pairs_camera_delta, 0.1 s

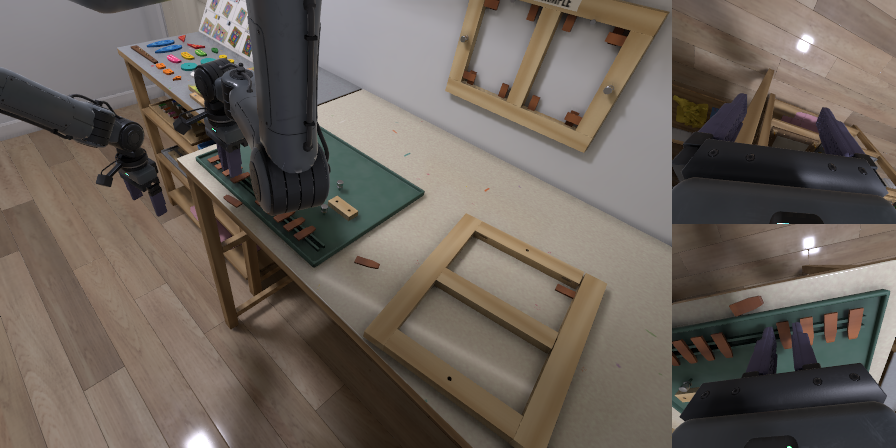R -245 -133 897, -6 72 70, -68 -54 50, 24. L -502 -59 1028, -6 72 69, -81 -44 38, 94. Base. Camera 1395, 6 -72 -69

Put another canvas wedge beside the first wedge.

R: position x=+0 y=+14 z=+13 rotation rx=+0.0 ry=+0.0 rz=-0.1 | L: position x=+0 y=+0 z=+0 | base forward=+0 left=+0 turn_left=+0.0
